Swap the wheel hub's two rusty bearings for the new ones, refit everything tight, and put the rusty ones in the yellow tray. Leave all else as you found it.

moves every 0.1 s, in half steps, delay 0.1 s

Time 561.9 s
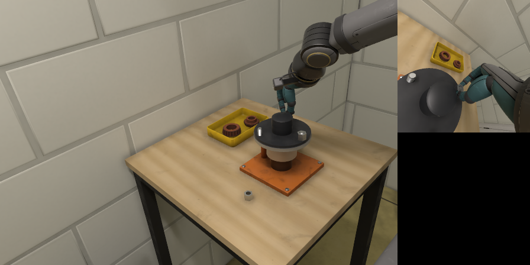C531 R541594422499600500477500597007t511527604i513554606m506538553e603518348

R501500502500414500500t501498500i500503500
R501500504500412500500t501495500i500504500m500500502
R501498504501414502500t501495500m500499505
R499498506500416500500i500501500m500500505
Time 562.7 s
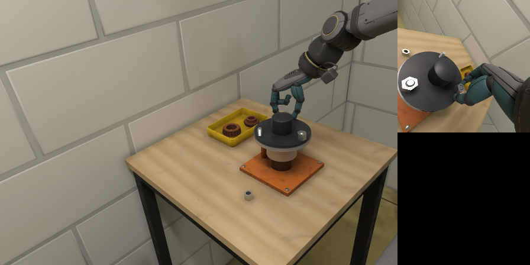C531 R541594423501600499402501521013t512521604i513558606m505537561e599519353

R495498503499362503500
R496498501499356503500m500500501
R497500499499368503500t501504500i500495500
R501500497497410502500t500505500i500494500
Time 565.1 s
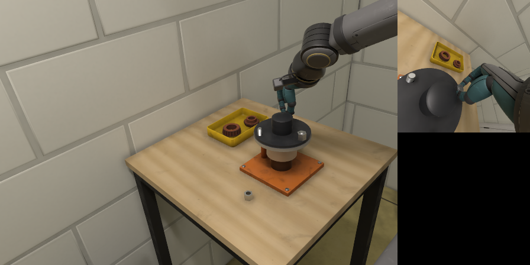C531 R541594423499600500482500598005t512527604i513553605m505537553e603518348

R500500500499450498500i500502500
R501500502500424500500t501498500i500502500
R502500503500412500500t501498500i500502500
R501498504501414502500t500497500i500503500
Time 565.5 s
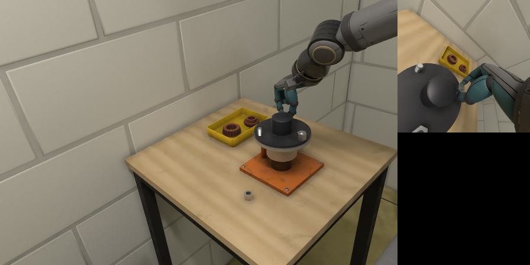C531 R541594422500600499445501584009t512525604i513556606m505537554e606518348

R501498504501414502500
R498498504501412502500t500498500m500500503
R497498502500402500500t501498500m500500505
R495498503501392502500m500500505
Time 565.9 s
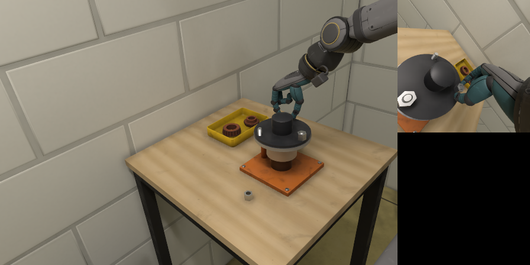C531 R541594423501600499411502546012t512523604i513558606m505536557e603518351

R495496503502378503500i500499500m500500502
R495496503501366504500t500499501m500500502
R494498502499358503500m500500502
R496500501499356503500i500498500m500500504
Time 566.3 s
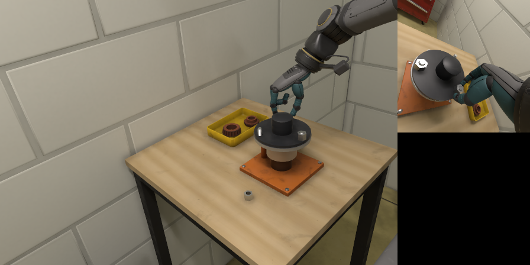C531 R540593423501600500402501482013t513521604i513558606m505536560e588522360

R499502498497386502500t500505500i500494500
R502502499497432502500t500506500
Ri500494500
R502500499500494500500t500505500i500498500
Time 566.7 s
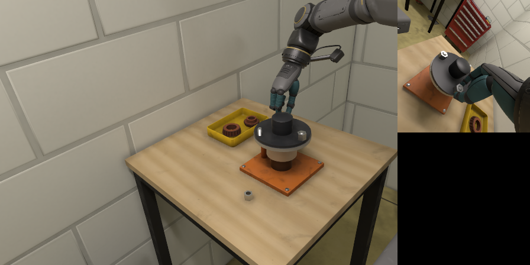C531 R540594423500600499422500437007t513525605i513553606m505536563e581529370

Rt500504498i501494498m500500499
R500500500t501511497i502488496m500500498
Rt502517494i503482493m500500497
Rt502518494i503482493
Ri503482493m500500497
Rm500500497
R501498502500514500500
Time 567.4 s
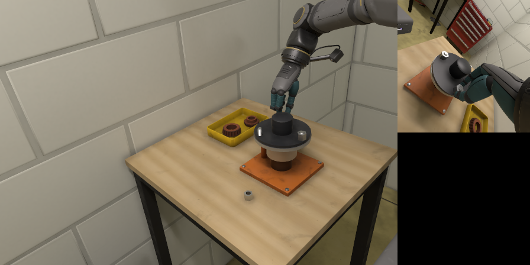C531 R540594423500600500422500437004t512527604i513551605m506537559e581529370

R501498502500554500500t503518493m500500497
R503498501500598500500
R503498501500630500500
R504498499500640500500m500500498
